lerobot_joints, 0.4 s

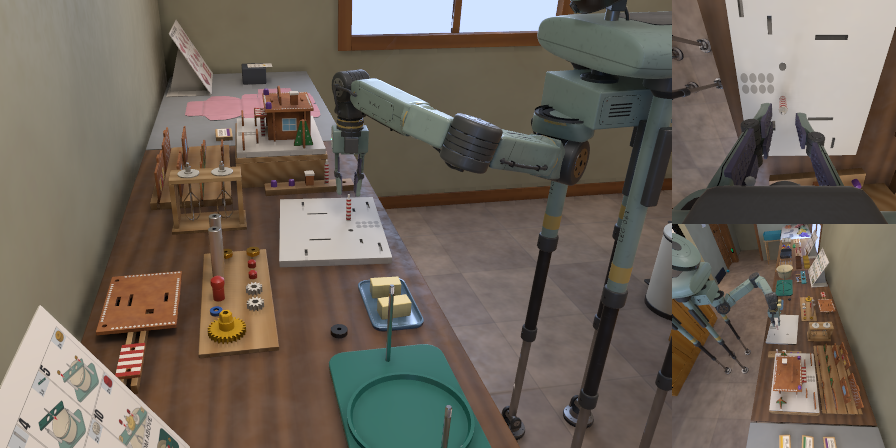R joints -33 107 81 104 73 95 28, 674 -173 103, 2 2 -100, 98 -19 1, 30. Torso joints 603. Base. Camera 1056 1127 678, -23 -86 -45, -97 26 1
{"j1.pos": -32.5, "j2.pos": 107.0, "j3.pos": 81.2, "j4.pos": 103.5, "j5.pos": 72.6, "j6.pos": 95.0, "j7.pos": 27.9, "grip.pos": 25, "t1.pos": 602.6, "forward.pos": 0.0, "left.pos": 0.0, "turn_left.pos": 0.0}

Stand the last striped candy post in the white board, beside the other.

{"j1.pos": -19.7, "j2.pos": 109.6, "j3.pos": 81.4, "j4.pos": 93.3, "j5.pos": 70.5, "j6.pos": 97.7, "j7.pos": 29.4, "grip.pos": 25, "t1.pos": 602.5, "forward.pos": 0.0, "left.pos": 0.0, "turn_left.pos": 0.0}
